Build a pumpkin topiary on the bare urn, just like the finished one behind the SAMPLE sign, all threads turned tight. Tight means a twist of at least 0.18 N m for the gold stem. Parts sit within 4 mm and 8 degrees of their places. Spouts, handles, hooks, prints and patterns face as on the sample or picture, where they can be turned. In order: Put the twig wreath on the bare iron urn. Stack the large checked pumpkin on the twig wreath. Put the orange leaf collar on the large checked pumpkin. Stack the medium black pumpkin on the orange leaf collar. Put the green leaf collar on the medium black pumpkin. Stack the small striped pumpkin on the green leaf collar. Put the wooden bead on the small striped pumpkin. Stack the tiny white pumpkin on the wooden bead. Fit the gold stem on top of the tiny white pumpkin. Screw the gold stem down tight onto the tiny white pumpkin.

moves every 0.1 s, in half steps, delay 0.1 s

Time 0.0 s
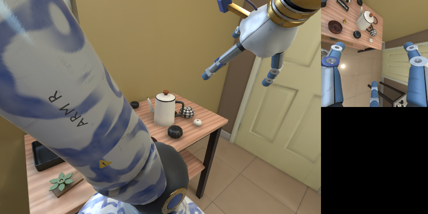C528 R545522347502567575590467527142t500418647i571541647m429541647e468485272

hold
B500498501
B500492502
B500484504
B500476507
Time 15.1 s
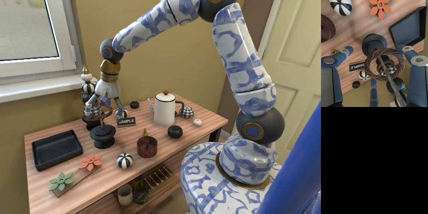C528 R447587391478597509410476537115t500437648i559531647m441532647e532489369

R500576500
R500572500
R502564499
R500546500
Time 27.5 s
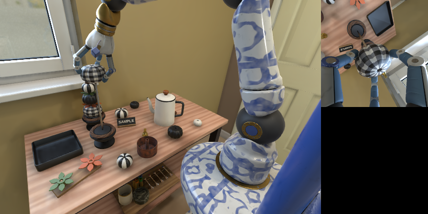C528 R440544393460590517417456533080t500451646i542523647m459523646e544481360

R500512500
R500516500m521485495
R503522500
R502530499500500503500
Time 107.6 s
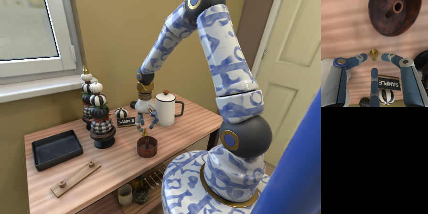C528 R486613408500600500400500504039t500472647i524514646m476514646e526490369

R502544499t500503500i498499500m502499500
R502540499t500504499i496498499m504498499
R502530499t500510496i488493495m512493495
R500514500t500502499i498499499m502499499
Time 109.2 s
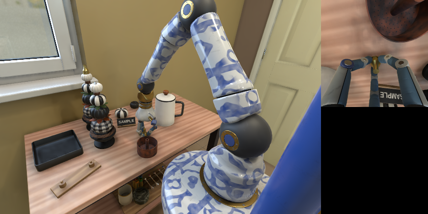C528 R486623408500600500400500504018t500485645i515509645m484508645e524495375

hold
Rm523489485
hold
R500496500
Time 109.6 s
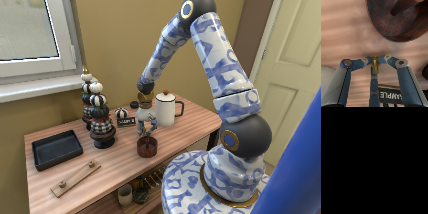C528 R486623408500600500400500504017t500486645i515509645m484508645e524495375

R500486500
R500472500500496500500
R499452498500484500500
R497436500500472500500
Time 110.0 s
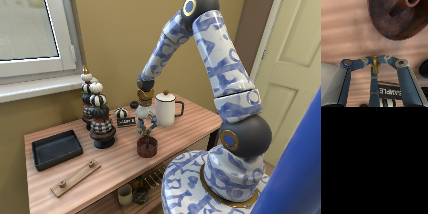C528 R486619407500600500400500501017t500486645i515509645m484508645e525494374

R497426500500466500500
R496426501500462500500
R494430500499462498500
R496434501499462498500
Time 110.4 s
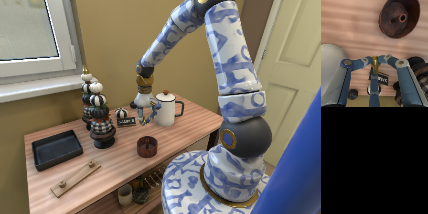C528 R485603408499600500403500476017t500486645i515509645m484508645e531488368

R494434502500462500500
R494436502500460500500
R494438505500462500500
R494438505500462500500
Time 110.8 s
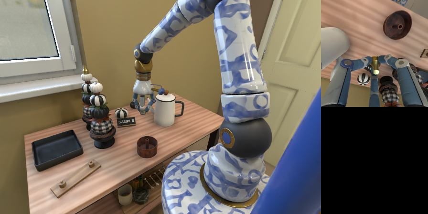C528 R484589408500600500414500449017t500486645i515509645m484508645e536484363

R492438507500462500500
R494438508500462500500
R495438510499462498500
R494438511499462498500
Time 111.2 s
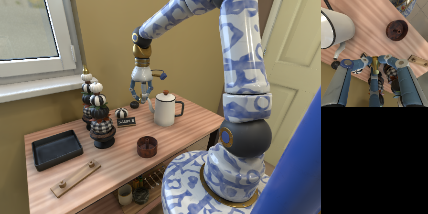C528 R482576410500600500432500427017t500486645i515509645m484508645e538482359

R492440512500462500500
R491440511500460500500
R491440511500462500500t500516492i477487485m524489485
R488440511500462500500
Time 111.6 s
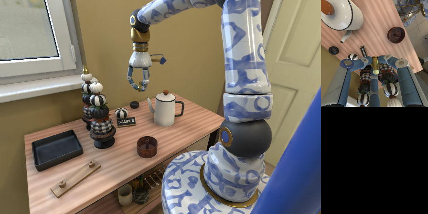C528 R481563412500600500456500410017t500486645i515509645m484508645e539482359

R485440510500462500500
R481442509500462500500
R476446506500462500500
R469448501500462500500
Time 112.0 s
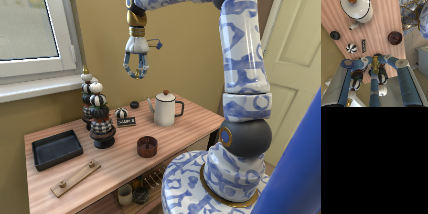C528 R477550414500600500483500402017t500486645i515509645m484509645e539483360

R462454493500462500500
R457460485500460500500
R453468480500460500500
R451476474500462500500
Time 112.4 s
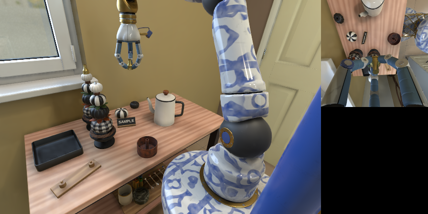C528 R469540412500600500512500401017t500486645i515509645m484509645e535485364

R449484470500462500500
R448488466500462500500
R448494466501462502500
R449498463500462503500
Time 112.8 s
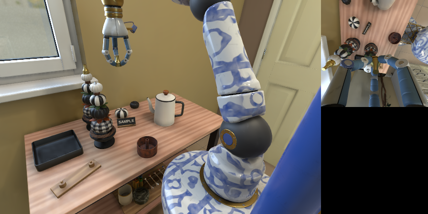C528 R458537406501600500539500408017t500486645i515509645m484509645e528488366

R450502461498462501500
R452506460500462500500
R453514462500464500500
R454518460500468500500
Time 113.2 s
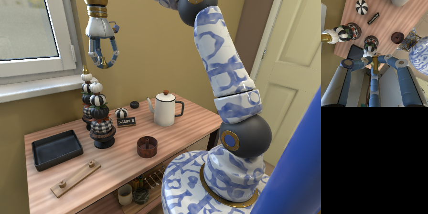C528 R447538398501600500563500423017t500486645i515509645m484509645e521491367

R462518469500478500500
R476516479501486502500
R489510491
hold
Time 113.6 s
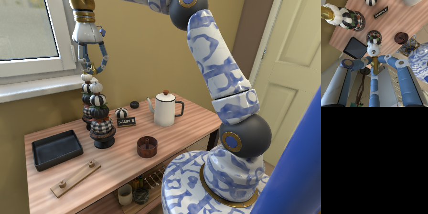C528 R440542392501600501574500433017t500486645i515509645m484509645e516494367

R500500500498500501500
hold
hold
R500500500
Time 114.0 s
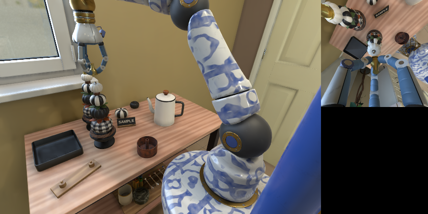C528 R440542392500600500574500433017t500486645i515509645m484509645e516494367

hold
R500508503
R498516507
R498524510
R498528510
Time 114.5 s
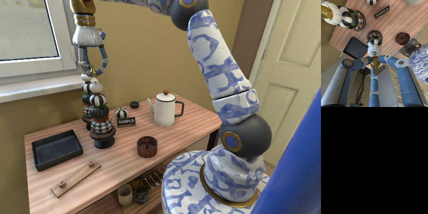C528 R439545393500600500574500433017t500486645i515509645m484509645e516494368

R498528507
R500520503
R500514500
R500510500500506500500
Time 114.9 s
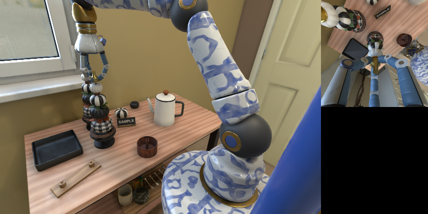C528 R439550394500600500574500433017t500486645i515509645m484509645e516495369

R500504500500532500500
R503504500500562500500
R502504499500590500500t500516491i476489485m523489485
R500504500499604498500
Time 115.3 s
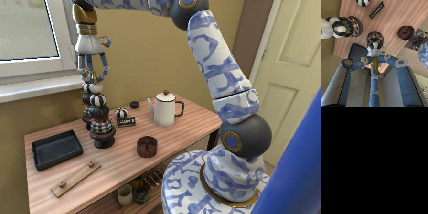C528 R439551394500600500550500414017t500485645i516507645m485509645e516494368

R501504502499612498500
R503504500499612498500
R503504500500604500500
R503504500500596500500
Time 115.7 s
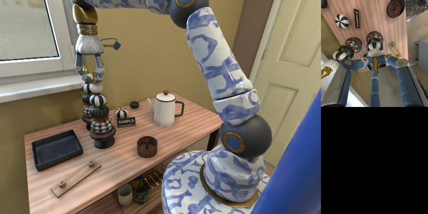C528 R440551394500600500473500404017t500486645i516508645m485510645e515493364

R502504499500586500500
R502504499500578500500
R503502497500572500500i475490485m522488485
R503502497499568498500
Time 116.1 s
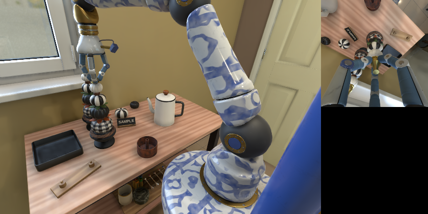C528 R440551394500600500423500436017t500486645i516508645m485510645e515491361

R503502497499566498500
R502502496500566500500
R500504494500568500500
R499504496497568500500
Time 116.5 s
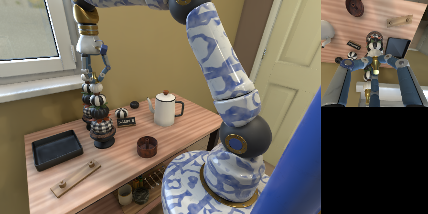C528 R441551394500600500402500480017t500486645i516508645m485510645e515490359

R499502496499572498500
R499502496500580500500
R497502497500594500500i475491484m522487485
R497502497497606500500
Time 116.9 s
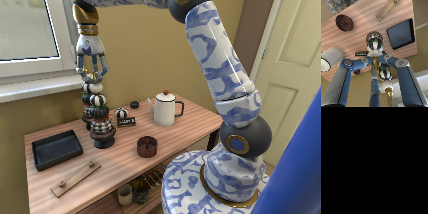C528 R441551393499600501406499535017t500486645i516508645m485510645e514490357

R495502497497612500500
R495502497500612500500
R496504498500612500500
R494502500497612500500
